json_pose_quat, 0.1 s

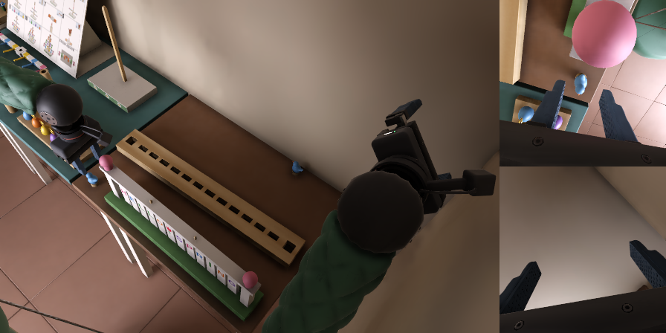R 705 -354 499, 95 -1 -32, -21 -77 -61, 110. L 462 287 120, 0 0 -100, -99 -12 0, 44. Camera 257 -351 919, 47 33 -82, 63 -78 5
{"right": {"position": [0.705, -0.354, 0.499], "rotation": [0.195, -0.761, 0.280, -0.551], "gripper": 0.110}, "left": {"position": [0.462, 0.287, 0.120], "rotation": [0.001, 0.748, -0.664, 0.003], "gripper": 0.044}}

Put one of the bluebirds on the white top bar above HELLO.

{"right": {"rotation": [0.196, -0.761, 0.280, -0.551]}, "left": {"position": [0.458, 0.305, 0.089], "rotation": [0.002, 0.760, -0.650, 0.003]}}
